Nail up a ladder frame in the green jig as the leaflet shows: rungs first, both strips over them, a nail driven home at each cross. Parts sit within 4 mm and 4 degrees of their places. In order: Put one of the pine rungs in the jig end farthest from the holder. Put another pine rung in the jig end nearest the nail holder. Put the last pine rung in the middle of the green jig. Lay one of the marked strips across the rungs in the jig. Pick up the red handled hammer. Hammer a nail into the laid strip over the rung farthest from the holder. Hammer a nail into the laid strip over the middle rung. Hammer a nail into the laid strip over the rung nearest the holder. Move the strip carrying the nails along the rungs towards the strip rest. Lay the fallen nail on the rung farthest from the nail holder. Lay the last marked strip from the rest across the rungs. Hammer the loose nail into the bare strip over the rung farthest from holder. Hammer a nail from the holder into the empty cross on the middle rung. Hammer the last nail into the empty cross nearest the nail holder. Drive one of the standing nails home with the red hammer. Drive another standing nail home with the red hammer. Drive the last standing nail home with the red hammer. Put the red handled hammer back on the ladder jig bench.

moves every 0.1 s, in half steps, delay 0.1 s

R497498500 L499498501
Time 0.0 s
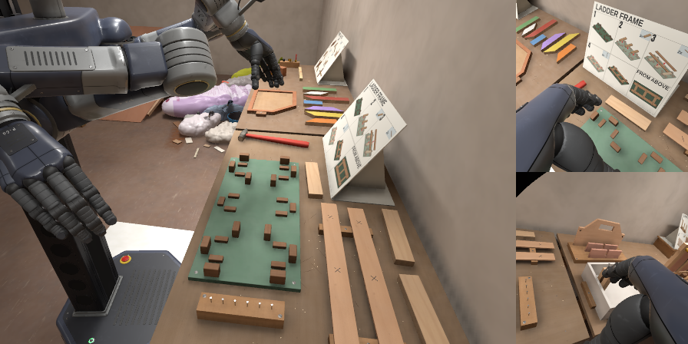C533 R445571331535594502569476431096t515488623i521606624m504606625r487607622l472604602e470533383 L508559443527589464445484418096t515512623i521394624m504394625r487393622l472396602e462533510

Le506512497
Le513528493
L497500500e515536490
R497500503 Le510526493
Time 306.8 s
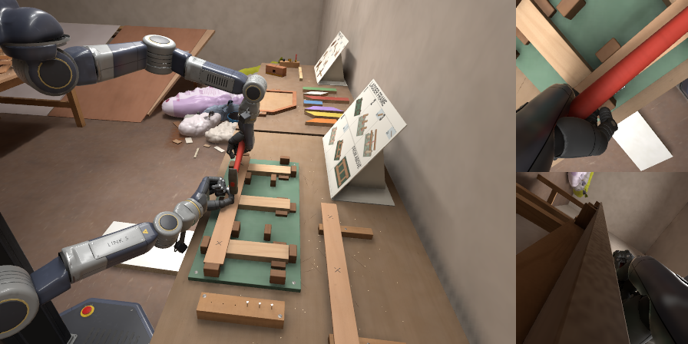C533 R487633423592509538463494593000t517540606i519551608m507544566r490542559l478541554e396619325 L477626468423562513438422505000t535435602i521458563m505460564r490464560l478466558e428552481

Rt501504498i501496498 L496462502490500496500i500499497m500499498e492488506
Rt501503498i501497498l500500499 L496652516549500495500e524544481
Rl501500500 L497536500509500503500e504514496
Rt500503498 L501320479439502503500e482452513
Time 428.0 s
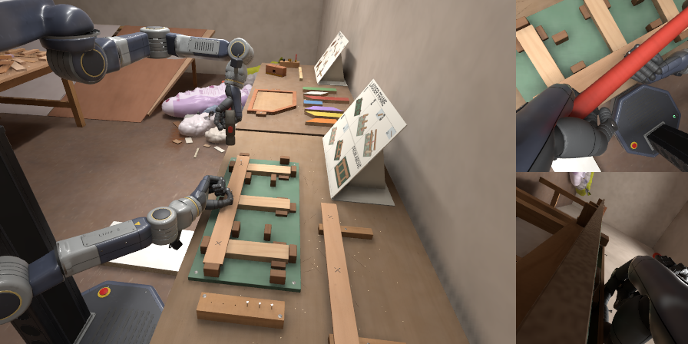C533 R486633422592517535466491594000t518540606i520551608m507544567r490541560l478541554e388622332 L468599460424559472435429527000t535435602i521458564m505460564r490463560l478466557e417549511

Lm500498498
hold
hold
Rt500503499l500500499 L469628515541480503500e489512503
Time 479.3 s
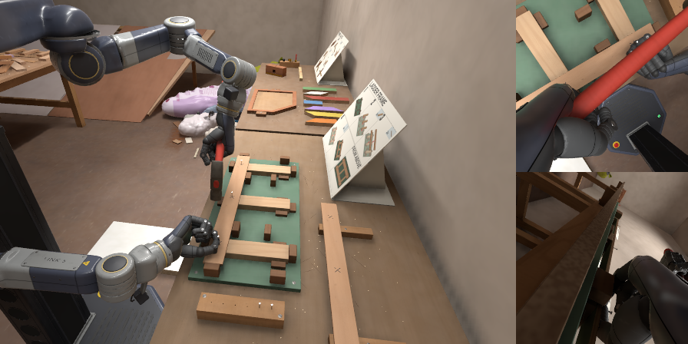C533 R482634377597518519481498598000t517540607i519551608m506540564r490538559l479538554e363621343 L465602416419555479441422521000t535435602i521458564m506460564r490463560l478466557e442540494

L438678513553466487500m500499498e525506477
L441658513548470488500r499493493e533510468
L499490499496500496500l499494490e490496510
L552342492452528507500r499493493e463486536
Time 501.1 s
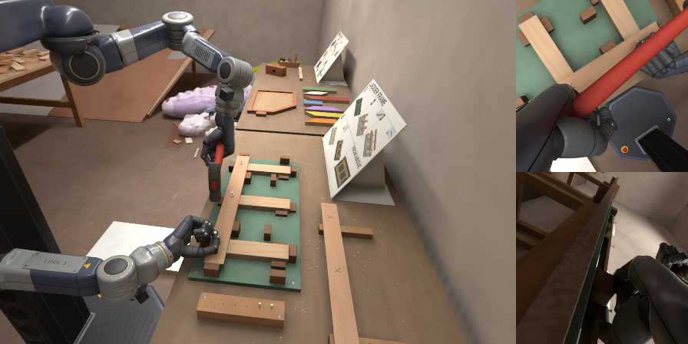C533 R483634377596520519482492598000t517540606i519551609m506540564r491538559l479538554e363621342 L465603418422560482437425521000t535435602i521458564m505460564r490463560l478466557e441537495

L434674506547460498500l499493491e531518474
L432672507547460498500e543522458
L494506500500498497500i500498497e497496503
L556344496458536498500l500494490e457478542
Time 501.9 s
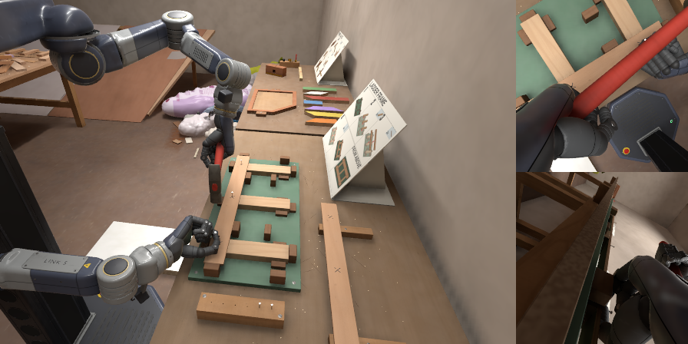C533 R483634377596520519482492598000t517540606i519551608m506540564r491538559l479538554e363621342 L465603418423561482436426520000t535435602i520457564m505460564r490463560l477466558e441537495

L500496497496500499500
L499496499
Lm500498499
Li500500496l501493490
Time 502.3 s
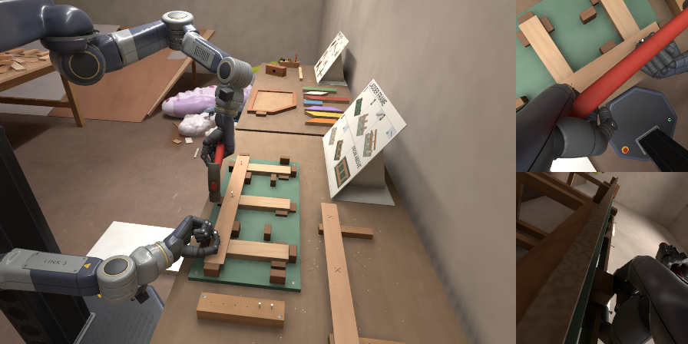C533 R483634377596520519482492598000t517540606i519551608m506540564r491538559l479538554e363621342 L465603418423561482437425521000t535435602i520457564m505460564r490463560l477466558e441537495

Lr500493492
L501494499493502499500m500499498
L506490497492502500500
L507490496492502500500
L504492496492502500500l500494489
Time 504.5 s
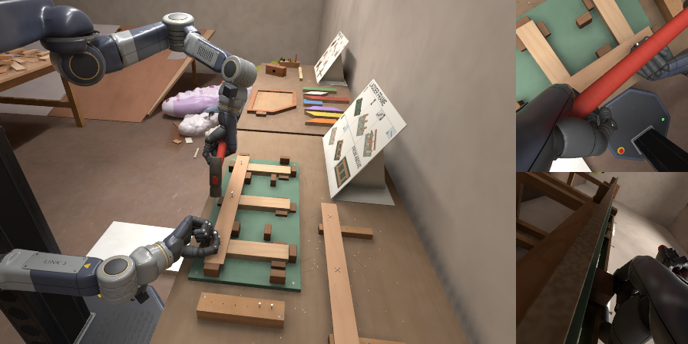C533 R483634377596520519482492598000t517540606i519551608m506540564r491537559l479538554e363622342 L467601417421558481439425525000t535435602i520458564m505459564r490463560l478466557e441538495

hold
hold
L496504499500498497500
L494510497504496496500
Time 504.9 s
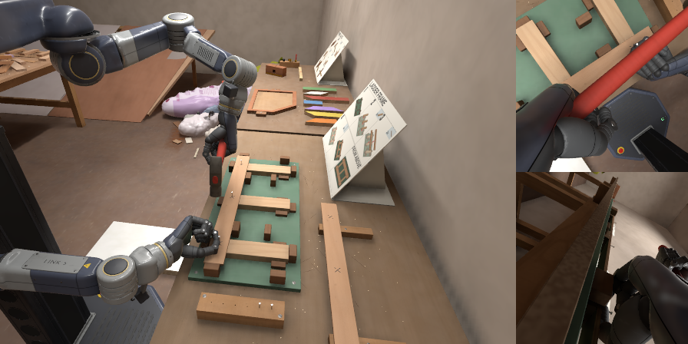C533 R483634377596520519482492598000t517540606i519551608m506540564r491537559l479538554e363621342 L466602418421558481439425525000t535435602i521458564m505460564r490463560l478466557e441538495

L493512499504496496500m500499497
L494508500501498496500
hold
L499498499497500497500i500499497
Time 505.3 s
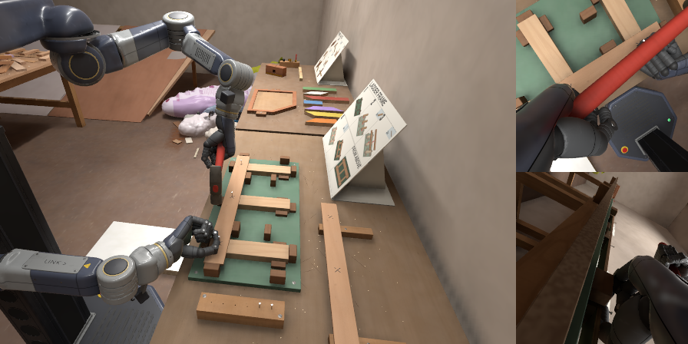C533 R483634377596520519482492598000t517540606i519551608m506540564r491537559l479538554e363621342 L466604418422560482437425520000t535435602i521458564m505460564r490463560l478466557e442537494

hold
L499498499497500497500
hold
hold
L463592504524476498500e508506494
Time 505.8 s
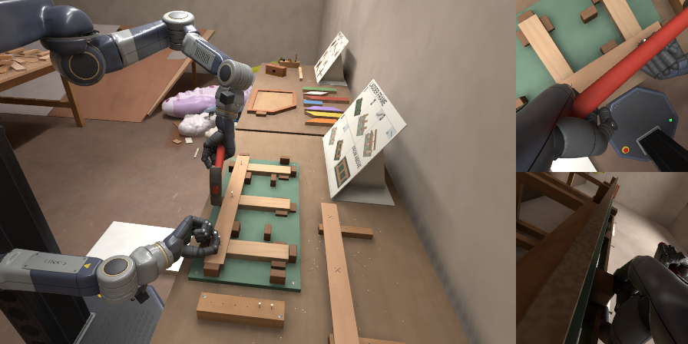C533 R483634377596520519482492598000t517540606i519551608m506540564r491537559l479538554e363621342 L466605418423561482437425520000t535435602i521458564m505460564r490463560l478466557e442537494

L425688509551452499500e535518467
L428664509544460498500i500498497m500499498e539524462
L499490499496502496500e492496509
L558344497458536498500l500493490e457478542
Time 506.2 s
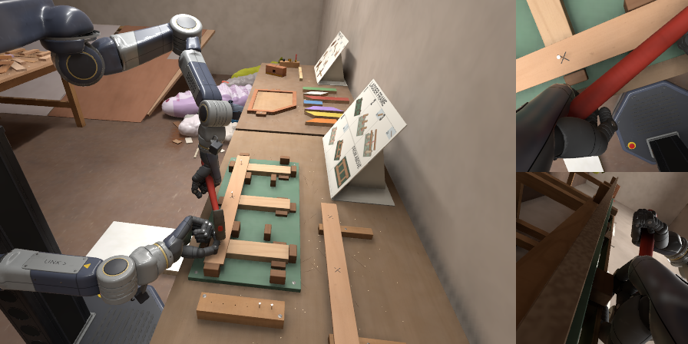C533 R483634377596520519482492598000t517540607i519551608m506540564r491537559l479538554e363621342 L455632418428566480436425485000t535435602i521458563m505460563r490464559l478466558e447540489

L565324493452542498500e468480528
L532400495472524498500e486492512
hold
hold
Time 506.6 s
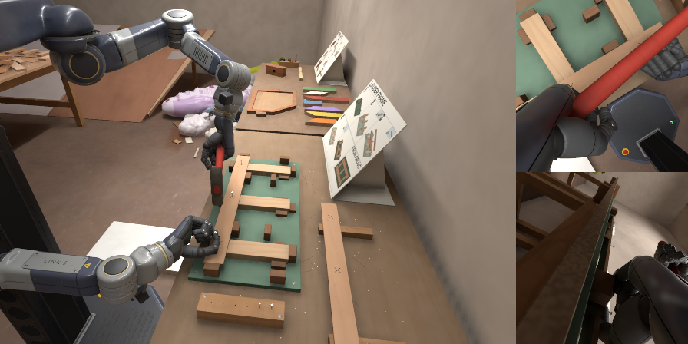C533 R482634377596520519482492598000t517540607i519551608m506540564r491537559l479538554e363621342 L465604418423561481436426519000t535435602i521458564m505460564r490463560l478466557e441536494

Li500499497r499493493
L499496499496500499500
hold
L497498497
L494502497492498500500i500500496
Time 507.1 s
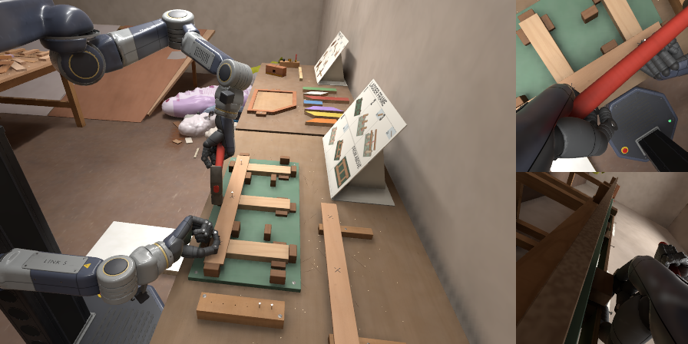C533 R483634377596520519482492598000t517540607i519551608m506540564r491537559l479538554e363621342 L465604418423561481437425519000t535435602i521458564m505460564r490463560l478466557e442536494

L494504497490496502500
L496504499492496500500r499493492
Lm500499499
hold
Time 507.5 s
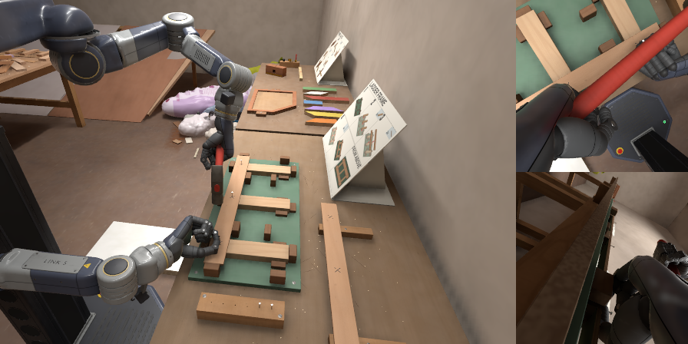C533 R483634377596520519482492598000t517540607i519551608m506540564r491537559l479538554e363621342 L465606417422559478438425520000t535435602i521458564m505460564r490463560l478466557e441538495

hold
L466608509530478498500e515508487
L434718520562458499500e553524448
R500500500 L452636512540476499500m500499498
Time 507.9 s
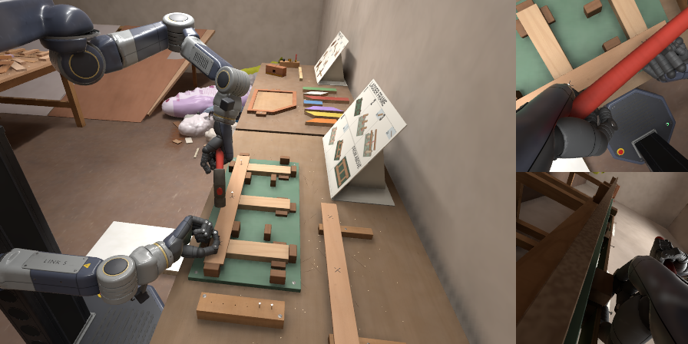C533 R482634377596520519482492598000t517540607i519551608m506540564r491537559l479538554e363621342 L462615418424561478436423508000t535435602i521459563m505460564r490463560l478466557e442539494

L520426491477512495500i500498498
L555310486445534497500m500500498r499493493e449476548
Rt500502499 L539352488455528498500r499493493
L513442495l499493490
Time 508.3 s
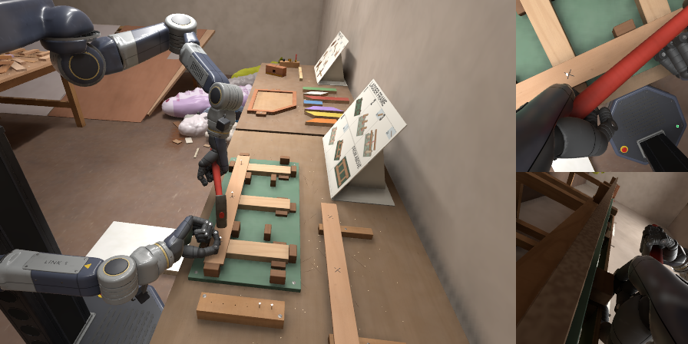C533 R483634377596520519482492598000t517540607i519551608m506540564r491537559l479538554e363622342 L463613418424560477436424512000t535435602i521458564m505459564r490463560l478466557e441539495

L500490497494502500500
hold
hold
Rt500501499 L497498500500500500500
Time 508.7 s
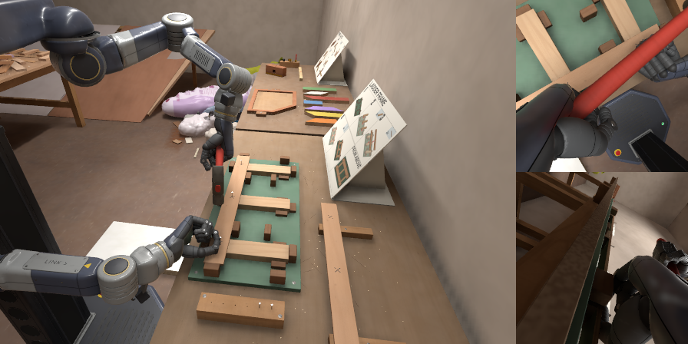C533 R483634377596520519482492598000t517540607i519551608m506540564r491537559l479538554e363622342 L465606417422558476437425520000t535435602i520458564m505460564r490463560l477466557e440538496

hold
Ll500493490
Lm500499498
Lr500493492
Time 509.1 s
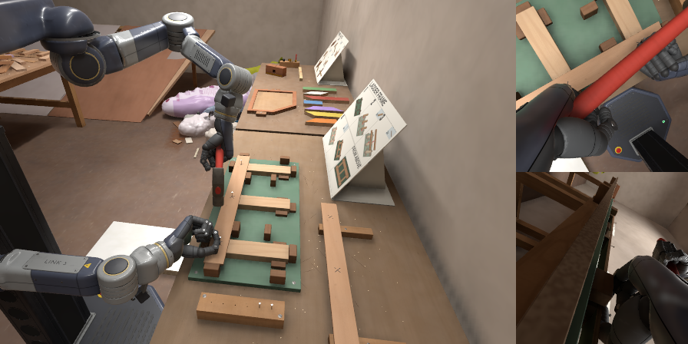C533 R483634377596520519482492598000t517539607i519551608m506540564r491537559l479538554e363622342 L464606417422558477438424519000t535435602i520458564m505460564r490463560l477466557e441538495

hold
L496510499500498497500
L493534499506494497500
L487556499511490497500
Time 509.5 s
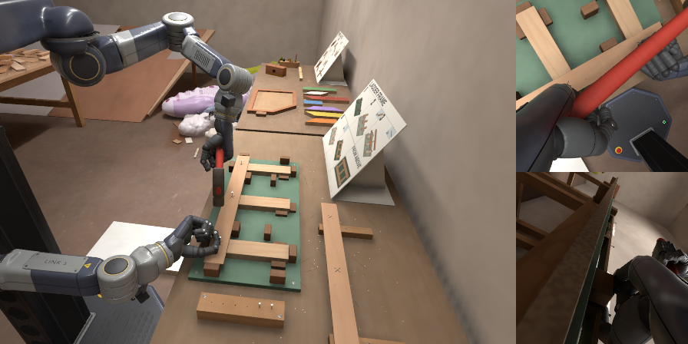C533 R483634377596520519482492598000t517539607i519551608m506540564r491537559l479538554e363622342 L464607417422558477438424518000t535435602i520458564m505460564r490463560l478466557e441538495

L486568500514488497500i500499497e511510491
L486564500513490495500r499493492e512508490
Rt501501500 L489548500510492496500e510504490
L490530499507494496500e506502494
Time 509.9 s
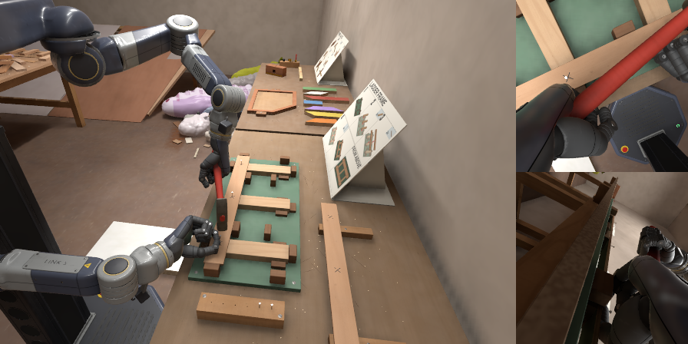C533 R483634377596520519482492598000t517539606i519550608m506540564r491537559l479538554e363622342 L462622418424561479437423504000t535435602i520458564m505460564r490463560l478466557e444540492

L493514502
L494506500498498496500
L496504502498498496500
L494504503500498497500m500498498
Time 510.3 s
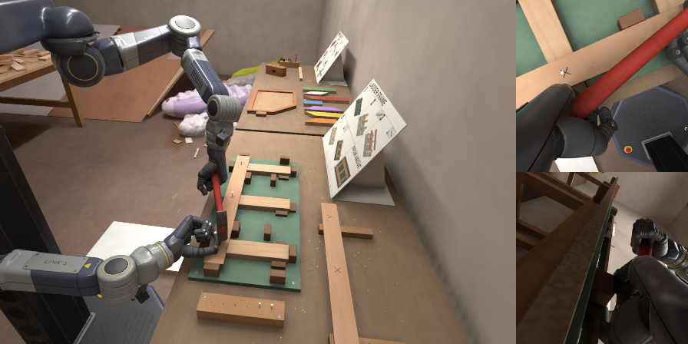C533 R483634377596520519482492598000t517539607i519550608m506540564r491537559l479538554e363622342 L460627418425563479436423498000t535435602i520458564m505460564r490463560l478466557e446541491

L493502502
L493500502
L493500502l500493490
L493500502
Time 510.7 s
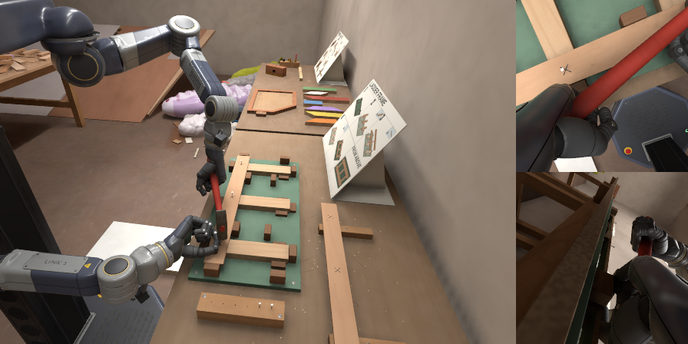C533 R483634377596520519482492598000t517539607i519550608m506540564r491537559l479538554e363622342 L459627418426564478435424497000t535435602i520458563m505460564r490463560l478466557e445541491

hold
Ri500499500 L497498500
R499498499 L499494501
L500492500497502500500i501498497
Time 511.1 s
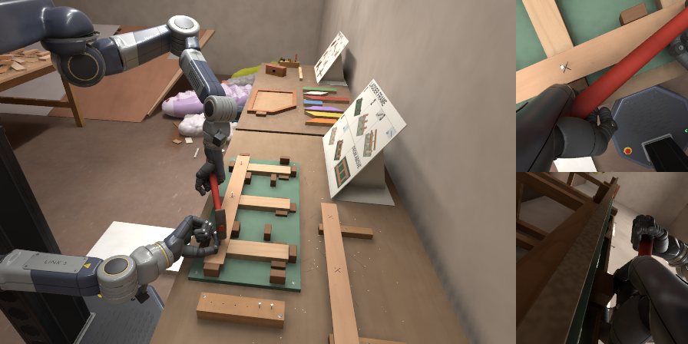C533 R483634377596520519482492598000t517539607i519550608m506540564r491537559l479538554e363622342 L459628419426564478435424497000t535435602i520458563m505460564r490463560l478466557e444541492

L501488499m500499498
L504482496496504499500
L507476496491506497500i500498497
L507472496489506497500
